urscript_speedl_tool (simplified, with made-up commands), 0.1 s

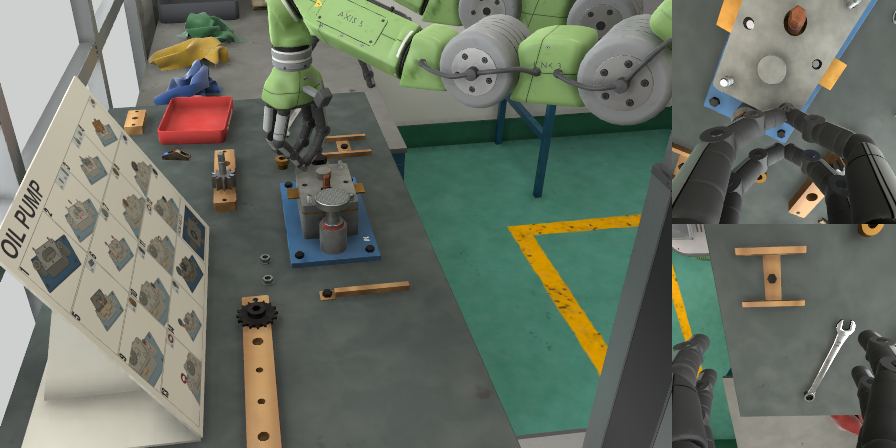R -18 495 1274, 0 100 0, -99 0 -13, 126, tips 18 -74 147, 18 74 146, -18 74 147, -18 -75 147. L -70 517 1012, 1 100 0, -82 1 -57, 0, tips 18 9 145, 18 -6 146, -18 -5 146, -18 7 146. Base. Camera 606, -1 54 84, 100 2 0

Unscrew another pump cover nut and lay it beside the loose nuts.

right: speedl(in_tool([0.000, 0.000, 0.000, 0.00, 0.00, 0.00]), a=5)
right: rq_move(0)
right: set_thumb([0.000, 0.000, 0.000])
right: set_index([0.000, 0.000, 0.000])
right: set_middle([0.000, 0.000, 0.000])
right: set_ring([0.000, 0.000, 0.000])
left: speedl(in_tool([0.003, 0.026, 0.000, 0.02, 0.00, -1.58]), a=5)
left: rq_move(255)
left: set_thumb([0.000, -0.011, -0.005])
left: set_index([0.000, 0.015, -0.005])
left: set_middle([0.000, 0.011, -0.007])
left: set_ring([0.000, -0.015, -0.005])
set_base([0.000, 0.000, 0.00])
